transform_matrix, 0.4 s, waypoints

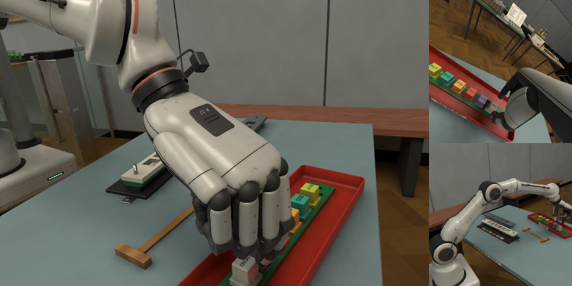R 873 3 923, -1 1 -100, 100 -5 -1, 23, tips 21 35 176, 22 97 178, 9 62 105, -14 57 94, -30 55 84. Base. Camera 1041 -253 1182, -56 74 -37, 82 57 -9
matrix: 0.047 0.999 -0.012 0.873 0.999 -0.047 0.005 0.003 0.005 -0.012 -1.000 0.923; gripper: 0.023; thumb: 0.021 0.035 0.176; index: 0.022 0.097 0.178; middle: 0.009 0.062 0.105; ring: -0.014 0.057 0.094; little: -0.030 0.055 0.084
base: 0.000 0.000 0.000

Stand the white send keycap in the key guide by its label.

matrix: 0.049 0.999 -0.001 0.875 0.999 -0.049 0.001 0.003 0.001 -0.001 -1.000 0.919; gripper: 0.022; thumb: 0.022 0.036 0.177; little: -0.030 0.055 0.085
